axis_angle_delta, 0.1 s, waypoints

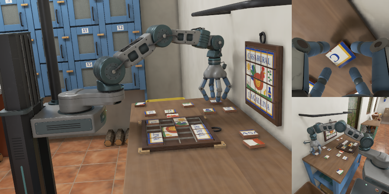R 704 159 855, -1 0 -100, 5 -100 0, 63, tips 0 -41 157, 41 0 158, 0 41 158, -41 0 157. Base. Camera 354 -1337 1224, 1 97 -22, 100 -3 -8

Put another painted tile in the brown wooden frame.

position: 0.3 -0.1 -0.8; rotation: -0.04 -0.06 -1.00 3.8; gripper: 6.4; thumb: 0.0 0.0 0.0; index: 0.0 0.0 0.0; middle: 0.0 0.0 0.0; ring: 0.0 0.0 0.0
base: 0.0 0.0 0.0
